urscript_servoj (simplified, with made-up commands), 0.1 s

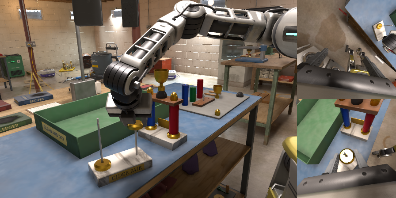R joints 100 -11 -125 64 -81 99 -27, 475 -52 991, 6 -64 -76, -100 -9 0, 46. L joints 138 54 -108 95 -61 109 -139, 396 289 1262, 0 0 -100, 0 -100 0, 110. Torso joints 477. Base. Camera 316 516 1245, 19 -93 -30, -98 -19 -3
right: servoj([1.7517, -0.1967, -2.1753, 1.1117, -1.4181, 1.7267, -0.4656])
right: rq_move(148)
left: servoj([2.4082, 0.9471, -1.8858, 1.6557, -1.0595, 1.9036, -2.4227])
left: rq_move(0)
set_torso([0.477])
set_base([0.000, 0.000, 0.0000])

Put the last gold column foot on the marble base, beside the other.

right: servoj([1.6559, -0.2180, -2.2048, 1.0568, -1.4664, 1.6837, -0.4537])
right: rq_move(171)
left: servoj([2.4109, 0.9441, -1.8844, 1.6501, -1.0572, 1.9080, -2.4240])
set_torso([0.475])
set_base([0.000, 0.000, 0.0004])
